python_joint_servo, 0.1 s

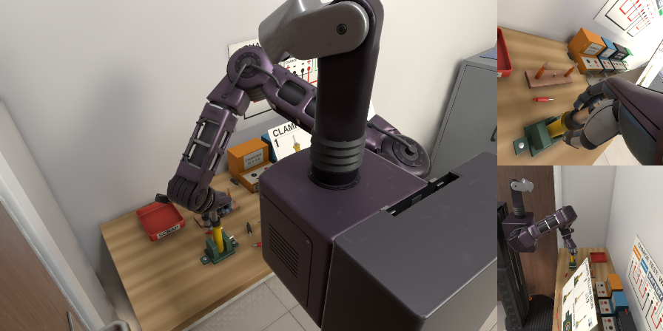R joints 117 -16 -123 110 97 -82 168, 364 63 126, 0 0 -100, 61 -80 0, 36, tips 13 15 105, 20 63 105, 5 64 106, -8 34 55, -18 32 50. Torso joints 654. Base. Camera -189 265 697, 71 -40 -58, -52 -85 -6
arm.servo_j([2.034, -0.273, -2.151, 1.920, 1.688, -1.423, 2.935])
arm.gripper.move(0.036)
arm.move_thumb(0.013, 0.015, 0.105)
arm.move_index(0.020, 0.063, 0.105)
arm.move_middle(0.005, 0.064, 0.106)
arm.move_ring(-0.008, 0.034, 0.055)
arm.move_little(-0.018, 0.032, 0.050)
torso.move(0.654)
base.move(0.000, 0.000, 0.000)

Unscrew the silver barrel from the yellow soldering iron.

arm.servo_j([2.034, -0.273, -2.151, 1.922, 1.683, -1.420, 2.931])
arm.gripper.move(0.034)
arm.move_thumb(0.013, 0.018, 0.105)
arm.move_index(0.020, 0.061, 0.105)
arm.move_middle(0.005, 0.061, 0.105)
